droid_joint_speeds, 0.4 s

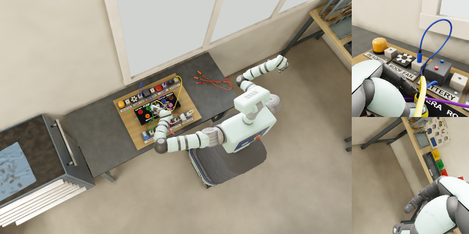R joints 69 5 65 132 -36 -122 8, 270 -519 1059, -25 -4 -97, 17 -99 0, 11, tips 13 23 104, 13 55 105, 5 37 62. L joints 44 92 -66 120 27 -53 172, 505 388 897, 55 -42 -72, -55 -83 6, 2, tips 14 -28 105, 17 -48 106, 5 -37 53. Torso joints 241. Base. Camera -154 722 2694, 26 -22 -94, -47 -88 7

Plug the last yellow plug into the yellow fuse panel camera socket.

[0.00, -0.01, 0.00, -0.01, 0.00, 0.00, 0.01, 0.87, 0.000, 0.000, 0.000, 0.000, 0.000, 0.000, 0.000, 0.000, 0.000, -0.20, -0.08, 0.18, 0.01, -0.14, -0.14, 0.04, 0.99, 0.002, -0.019, -0.010, 0.004, 0.017, -0.012, 0.000, 0.000, 0.000, 0.001, 0.000, 0.000, 0.000]
